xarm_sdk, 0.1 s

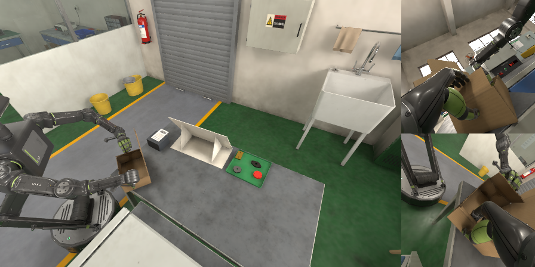R 577 -261 838, 3 -2 -100, -39 92 -3, 3, tips 16 38 124, 19 57 125, 5 54 124, -12 51 121, -28 54 110. L 550 -28 891, 25 -83 -50, -14 48 -87, 71, tips 15 -4 124, 21 -91 125, 4 -90 125, -13 -90 121, -28 -91 108. Base. Camera 838 -956 1825, 18 70 -69, 96 -27 -3
right.set_servo_cartesian([576.8, -261.1, 837.6, -178.4, 1.1, -156.9])
right.set_gripper_position(24)
right.move_thumb(16.2, 38.0, 123.5)
right.move_index(18.5, 57.2, 124.8)
right.move_middle(4.9, 54.3, 124.3)
right.move_ring(-11.7, 50.6, 120.8)
right.move_little(-27.7, 53.7, 109.6)
left.set_servo_cartesian([550.1, -27.9, 890.5, -120.0, -0.1, -163.4])
left.set_gripper_position(632)
left.move_thumb(15.2, -3.8, 124.1)
left.move_index(21.5, -91.0, 125.4)
left.move_middle(3.8, -89.5, 125.1)
left.move_ring(-12.7, -89.8, 121.5)
left.move_little(-27.7, -91.3, 108.1)
base.move(0.0, 0.0, 0.0)

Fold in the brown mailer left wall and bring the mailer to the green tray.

right.set_servo_cartesian([575.2, -262.4, 824.6, -178.4, 0.5, -157.2])
right.set_gripper_position(0)
right.move_thumb(18.9, 69.5, 107.7)
right.move_index(19.5, 40.5, 118.1)
right.move_middle(4.2, 44.8, 120.0)
right.move_ring(-11.8, 47.2, 119.1)
left.set_servo_cartesian([551.5, -30.4, 887.0, -121.5, 0.1, -162.9])
left.set_gripper_position(629)
left.move_thumb(15.4, -3.7, 124.0)
left.move_index(21.7, -91.2, 125.7)
left.move_middle(3.7, -89.4, 125.1)
left.move_ring(-12.6, -90.4, 121.3)
left.move_little(-27.7, -91.1, 108.1)
base.move(0.1, -0.1, 0.0)
